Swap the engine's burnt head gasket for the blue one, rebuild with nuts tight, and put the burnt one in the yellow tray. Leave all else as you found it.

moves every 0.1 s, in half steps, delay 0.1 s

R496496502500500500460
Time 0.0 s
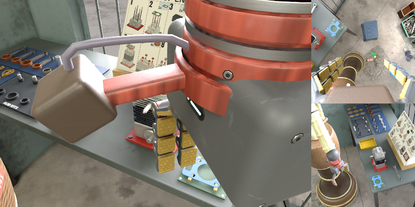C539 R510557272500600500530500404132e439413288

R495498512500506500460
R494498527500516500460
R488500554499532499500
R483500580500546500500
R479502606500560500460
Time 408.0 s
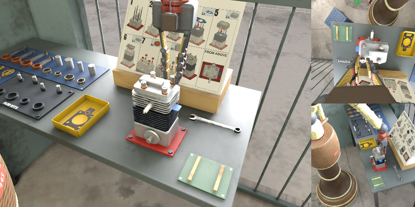C539 R512581381500600500404500527020e451434342

R497496497500374500500
R497496497501374501500
R499496499501374501500
R500496497500374500500
R498496496500374500500
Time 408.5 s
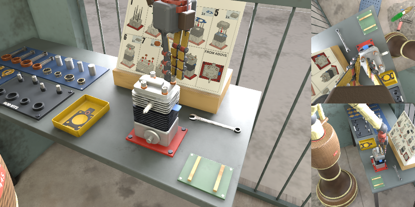C539 R512581381500600500431500428020e451434342

R497496497500374500500
R497496497500374500500
R500496497501374499500
R500496497500374500500
R498496496500374500500
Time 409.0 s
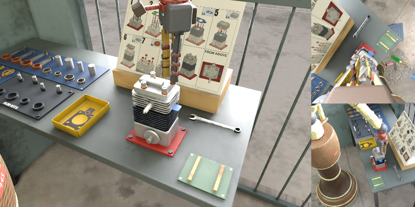C539 R512581381500600500532500405020e451434342

R497496497500372500500
R497496497500372500500
R499496499500374500500
R500496497500374500500
R500496497500374500500
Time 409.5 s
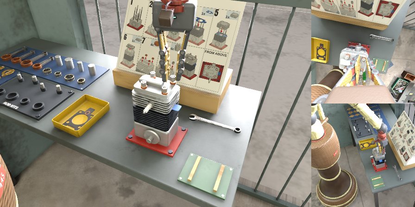C539 R512581381500600500600500496020e451434342

R498496496501374499500
R497496497501374499500
R497496497500374500500
R499496499500374500500
R499498499500374500500
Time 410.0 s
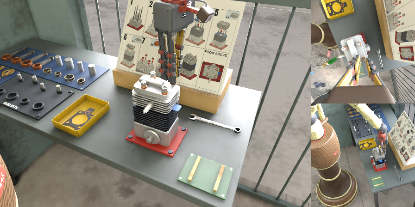C539 R512581381500600500559500581020e451434342

R500498497501382499500
R498496496500422500500
R498494496500466500500
hold
hold
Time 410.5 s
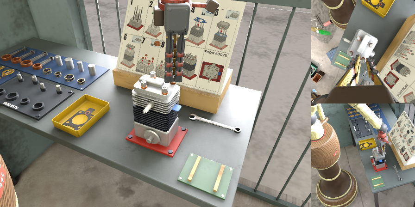C539 R512580381500600500495500600020e451434342

R499498499501502499488
hold
R497496497500500500500
hold
hold
hold
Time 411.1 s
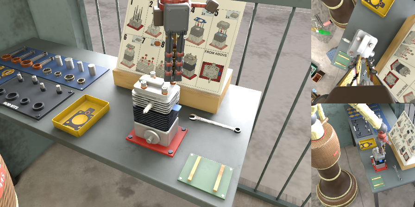C539 R512581381500600500495500600013e451434342

hold
hold
R500496497500508500500
R500496497500548500500
R500496497500594500500
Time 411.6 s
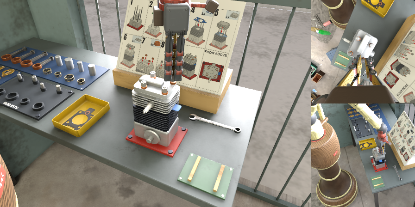C539 R512581381500600500497500600012e451434342

R500498497500620500500
R498498496500626500500
R498498496500626500500
R498498496500626500500
R497498494500626500500
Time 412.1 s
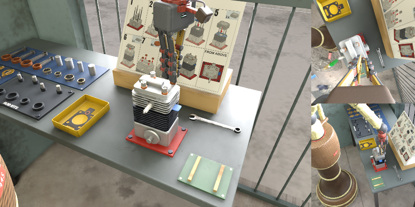C539 R512581381500600500585500552012e451434342

R497498494500626500500
R497498494500626500500
R496498496500626500500
R494498495501628501500
R494498495501628501500
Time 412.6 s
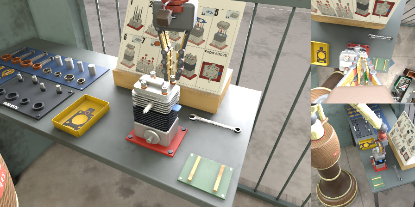C539 R513581381501600500586499448012e451434342

R494498495501626501500
R493498496500626503500
R493498496500626503500
R493498496500626503500
R491498498501626501500
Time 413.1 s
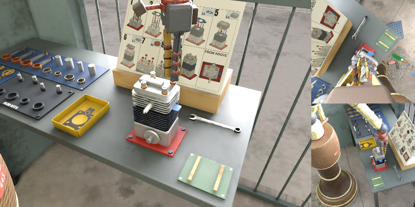C539 R513581381501600500493500400012e451434342

R493498499501626501500
R493498499501626501500
R493498499501626501500
R494498500501626501500
R494498500501626501500
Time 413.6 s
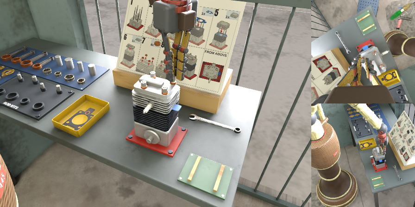C539 R513581380500600500413500450012e451434342

R494498500501626501500
R496498502503618500510
R497498500503578500508
R497498500501534501500
hold
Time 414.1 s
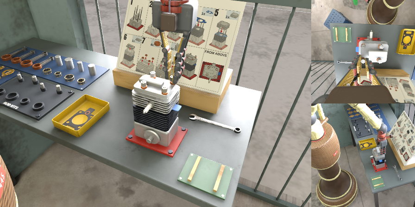C539 R512581380500600500410500544012e451434342

R497498500500500500500
hold
R497496497501490499500
R498494496500450500500
R498496496500406500500
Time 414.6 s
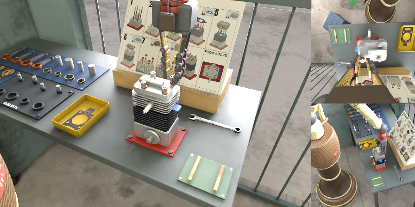C539 R512581381500600500411500545020e451434342

R500496497500380500500
R497498497500374500500
R497496497500374500500
R497496497500374500500
R500494497500374500500
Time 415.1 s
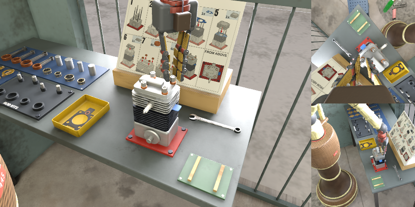C539 R512581381500600500411500454020e451434342

R500496497500374500500
R498496496500374500500
R497498497500374500500
R497496497500374500500
R499496499500374500500
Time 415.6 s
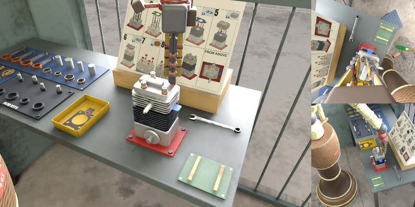C539 R512581381500600500500500400020e451434342

R500496497500372500500
R500496497500372500500
R498496496500374500500
R497496497500374500500
R497496497500374500500
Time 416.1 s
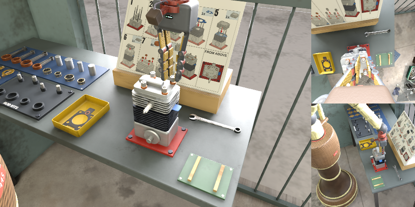C539 R512581381500600500589500454020e451434342

R499496499501374499500
R500496497501374499500
R498496496501374499500
R498496496499374499500
R499496499499374499500
